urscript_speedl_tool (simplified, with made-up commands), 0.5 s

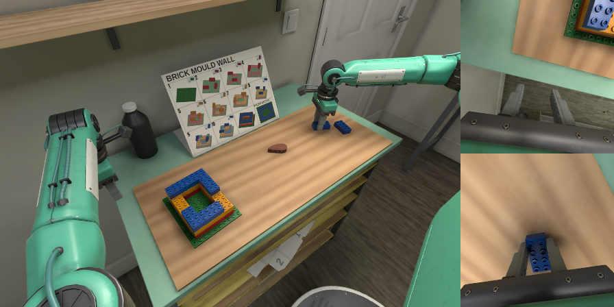R 330 567 737, 0 100 -1, -8 1 100, 30. L -334 490 377, 0 100 0, 62 0 -79, 44. Camera 600, -3 70 72, 100 4 0

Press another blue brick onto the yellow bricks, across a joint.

right: speedl(in_tool([0.146, -0.117, -0.064, -0.01, 0.00, 0.39]), a=5)
right: rq_move(208)
left: speedl(in_tool([-0.001, 0.000, 0.001, 0.00, 0.00, 0.00]), a=5)
left: rq_move(152)
